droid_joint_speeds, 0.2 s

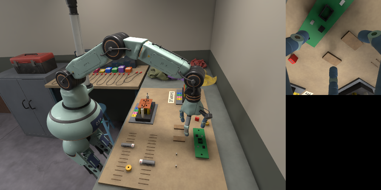R joints 11 50 59 2 64 159, 628 -119 939, 0 0 -100, -99 -17 0, 91, tips 0 -54 146, 47 27 146, -46 27 147. Torso joints 288. Base. Camera 570 -714 1455, -22 84 -50, 97 20 -9

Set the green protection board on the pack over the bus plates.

[0.13, 0.59, -0.96, 0.02, 0.38, 0.47, 0.35, 0.000, 0.000, 0.000, 0.000, 0.000, 0.000, 0.000, 0.000, 0.000, 0.000, 0.000, 0.000, 0.00]
